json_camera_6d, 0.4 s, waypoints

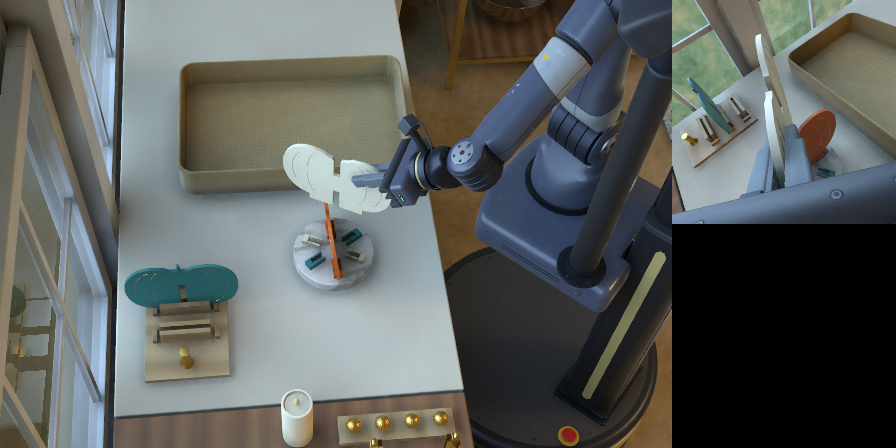R 43 -78 1730, -77 6 64, 37 -77 52, 6. Base. Camera 1673, 2 -56 -83
{"arm": {"position": [0.043, -0.078, 1.730], "rotation": [-0.527, -0.633, -0.567, 0.369, -0.771, 0.518], "gripper": 0.006}, "base": [0.000, 0.000, 0.000]}

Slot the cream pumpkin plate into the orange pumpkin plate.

{"arm": {"position": [0.036, -0.076, 1.730], "rotation": [-0.526, -0.632, -0.569, 0.365, -0.772, 0.520], "gripper": 0.000}, "base": [0.000, 0.000, 0.000]}
